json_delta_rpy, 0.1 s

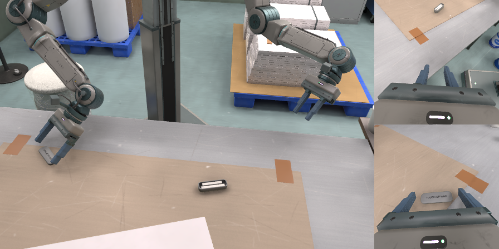R 290 -713 27, 2 -81 -59, -100 -3 1, 110. L 700 -2 75, -1 -71 -71, -100 1 1, 37. Camera 1121 -833 754, -59 48 -65, 63 78 1

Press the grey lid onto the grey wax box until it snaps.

{"right": {"position": {"x": -0.5, "y": 0.2, "z": -1.8}, "rotation": {"roll": -0.2, "pitch": -0.3, "yaw": 0.3}}}
